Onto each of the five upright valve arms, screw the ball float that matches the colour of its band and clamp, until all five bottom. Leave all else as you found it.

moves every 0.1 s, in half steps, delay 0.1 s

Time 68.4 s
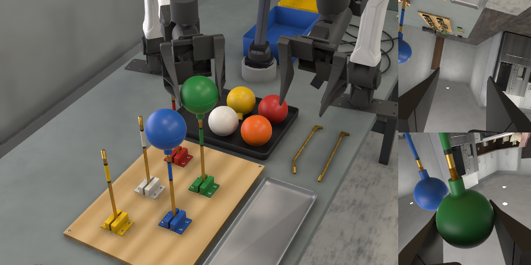C537 R498639472517492402598497517075 L543644458451540422585505448075

R521500514499490498500
R545500554501478497500
R556502584501474497500
R540504588
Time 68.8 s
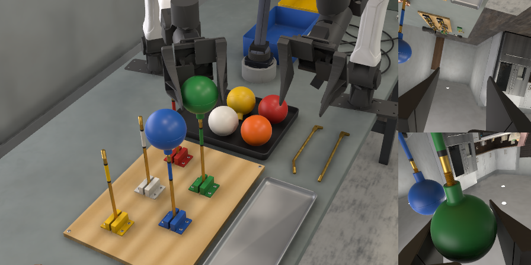C537 R501638471520490403598496521075 L543644458451540422585505448075

R529504571502484499500
R498504528502500499500
R469504487501516502500
R447500448501526502500
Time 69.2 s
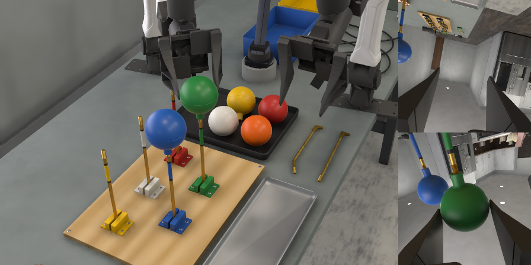C537 R499639480521491403598496521075 L543644458451540422585505448075

R434496419499530503500
R446494415499526503500
R461494432498518501500
R489494474500504500500
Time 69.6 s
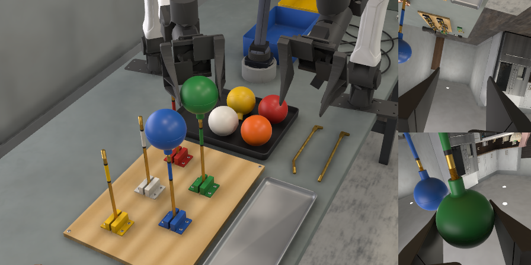C537 R498639472517491402598497517075 L543644458451540422585505448075

R521494514499492498500
R543496554499480498500
R555498587501474497500
R541500589501478497500
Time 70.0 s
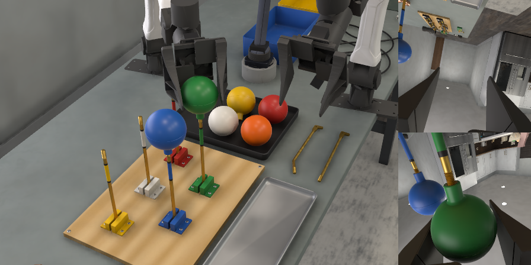C537 R500639471520491402598496520075 L543644458451540422585505448075

R528500569501484497500
R497500526500500500500
R467498483500516500500
R448498446499526503500
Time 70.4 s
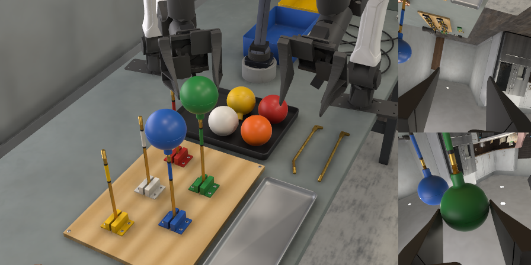C537 R499639480521491403598496521075 L543644458451540422585505448075

R439496419499530503500
R448494423
R455494446498522501500
R455494469498518501500
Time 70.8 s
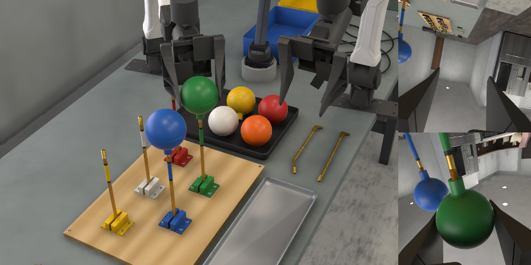C537 R498639472516492402599497517075 L543644458451540422585505448075

hold
hold
R488496495498502501500
R523496511497490499500
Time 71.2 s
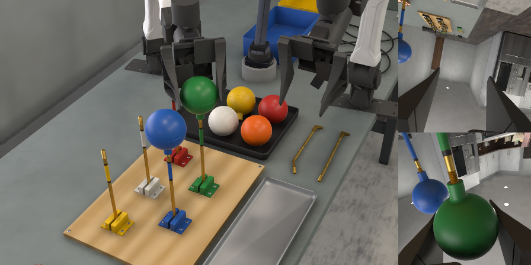C537 R498639470516492402599497516075 L543644458451540422585505448075

R547496544498478496500
R556498575498472496500
R541502582501476497500
R530502568502484499500
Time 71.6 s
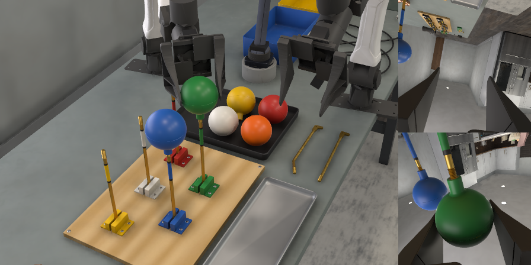C537 R500638476520490403598496521075 L543644458451540422585505448075

R499504525502500499500
R469504482501514502500
R446502446501524502500
R434498419499530503500
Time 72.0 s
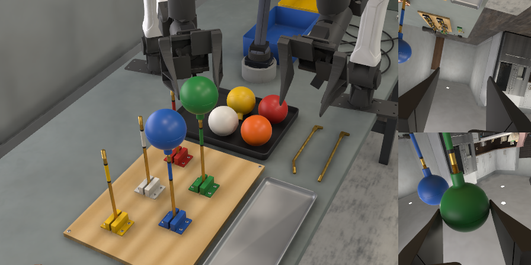C537 R498639479519491402598497519075 L543644458451540422585505448075

R446496415499526503500
R461496432498518501500
R488496472500504500500
R518498513499490498500
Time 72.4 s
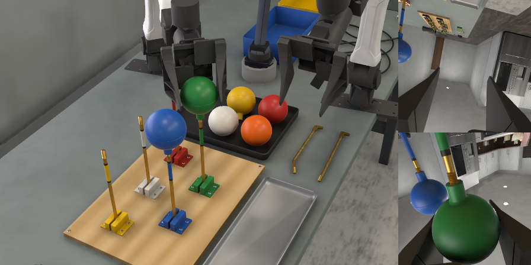C537 R498639469516491402599497517075 L543644458451540422585505448075

R540500554501478497500
R551502584501474497500
R538504588
R523506569502486499500
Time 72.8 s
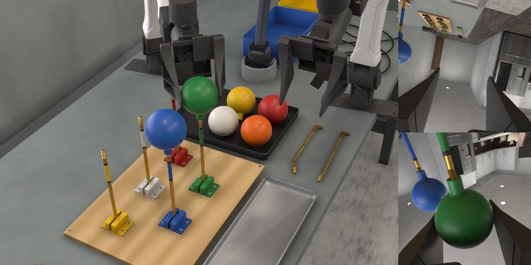C537 R500639475521490403598496522075 L543644458451540422585505448075

R496506527502500499500
R463506485501516502500
R443504448501526502500
R431502421501532502500
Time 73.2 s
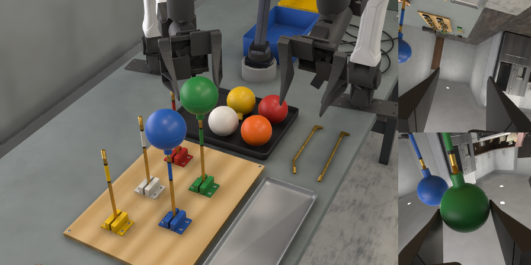C537 R498639479520491402598497520075 L543644458451540422585505448075

R442498415501528502500
R455498433501520502500
R487498473500506500500
R516500514499494498500
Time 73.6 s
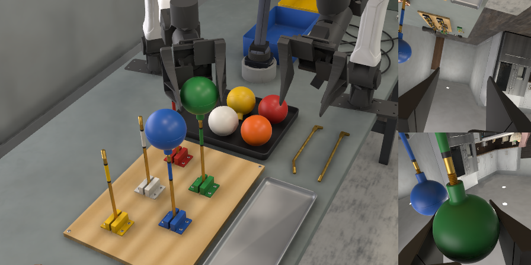C537 R498639469518491402598497518075 L543644458451540422585505448075

R542500553499482498500
R556502584501474497500
R539500586
R525500568501486497500
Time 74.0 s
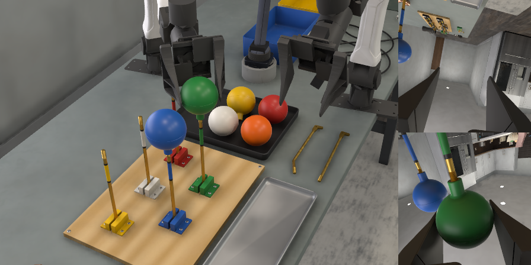C537 R500639476522491403597496522075 L543644458451540422585505448075

R495502525500502500500
R465502484500518500500
R444500447499528503500
R434496419499532503500
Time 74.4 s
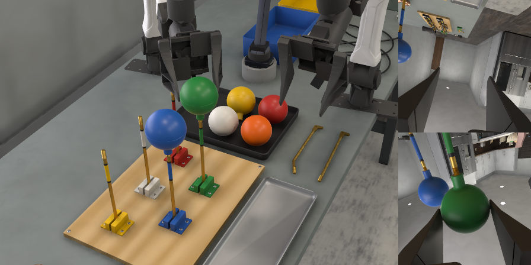C537 R498640479519491402598496520075 L543644458451540422585505448075

R446494415499526503500
R459494431498520501500
R488494472498506501500
R518496513499492498500
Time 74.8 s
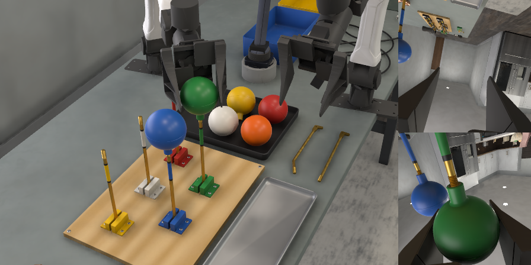C537 R498640469517491402598497517075 L543644458451540422585505448075

R542496553499480498500
R554498585501474497500
R540498588
R526498570499486498500
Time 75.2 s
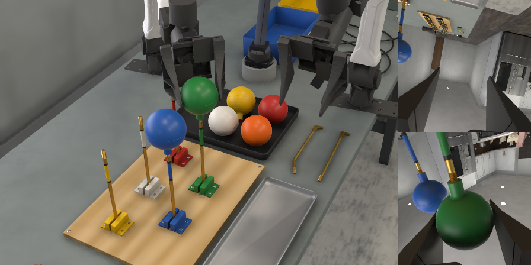C537 R500640475521491403598496522075 L543644458451540422585505448075

R497498526500502500500
R465498484498516501500
R444496450499526503500
R432494422499530503500
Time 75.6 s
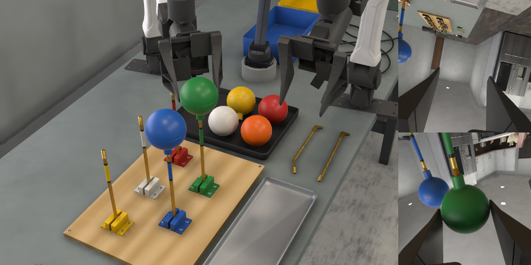C537 R498640479519492402598496520075 L543644458451540422585505448075

R445492418
R460492433496520502500
R489490474497504499500
R520492517499490498500
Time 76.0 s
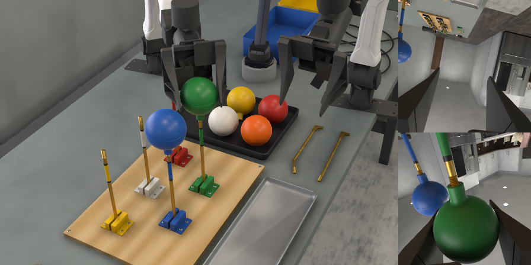C537 R498640469517492402599497517075 L543644458451540422585505448075

R545494558498478496500
R556496588498474496500
R543498590501478497500
R529498571501484497500
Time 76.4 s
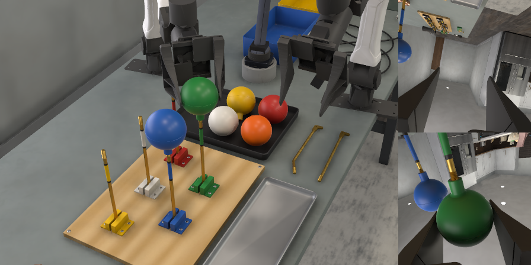C537 R500639476521491403598496521075 L543644458451540422585505448075

R499498525500500500500
R467498483500516500500
R445498445499526503500
R434496414499530503500
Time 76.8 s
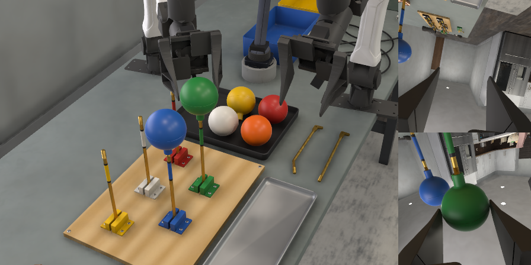C537 R498640479519492402598497519075 L543644458451540422585505448075

R447494412496526502500
R461492432498518501500
R491494473497504499500
R521496512499492498500
